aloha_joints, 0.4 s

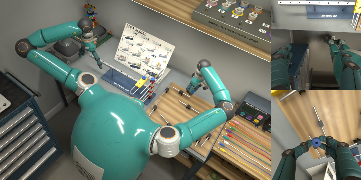R joints 93 49 -71 78 90 -90 -109, 558 -160 143, 0 0 -100, -93 38 0, 16, tips 0 -17 145, 12 16 146, -12 16 147. L joints 93 130 -51 135 -50 100 -55, 215 377 334, 0 0 -100, 0 -100 0, 126, tips 0 75 145, 12 -74 147, -12 -74 147. Torso joints 465. Base. Camera -361 -315 1186, 52 34 -78, 60 -80 6
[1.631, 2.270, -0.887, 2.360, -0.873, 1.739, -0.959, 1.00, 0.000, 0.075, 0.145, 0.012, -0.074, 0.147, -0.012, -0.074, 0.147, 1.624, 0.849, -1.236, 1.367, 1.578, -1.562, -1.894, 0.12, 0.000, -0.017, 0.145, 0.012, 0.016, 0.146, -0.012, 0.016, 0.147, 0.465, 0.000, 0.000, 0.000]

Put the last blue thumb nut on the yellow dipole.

[1.630, 2.270, -0.889, 2.360, -0.874, 1.738, -0.960, 1.00, 0.000, 0.075, 0.145, 0.012, -0.074, 0.147, -0.012, -0.074, 0.147, 1.722, 0.748, -1.208, 1.486, 1.624, -1.635, -1.958, 0.01, 0.000, -0.009, 0.142, 0.012, 0.011, 0.144, -0.012, 0.008, 0.144, 0.466, 0.000, 0.000, 0.000]
